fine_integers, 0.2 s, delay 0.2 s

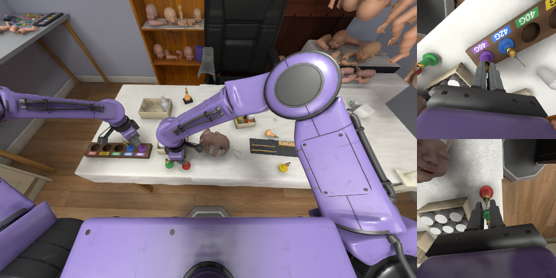R 365 114 93, 0 0 -100, -100 1 0, 17. L 454 337 89, 0 0 -100, 68 73 0, 10. Base. Head 0 58. Camera 119 -1 652, 53 0 -85, 0 -100 0
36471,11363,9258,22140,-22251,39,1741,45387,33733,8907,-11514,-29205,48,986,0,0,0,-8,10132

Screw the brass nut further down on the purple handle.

36458,11353,11174,22138,-22250,39,1822,45342,33824,8386,-24412,-19822,-3,23,5,0,2,-23,10110
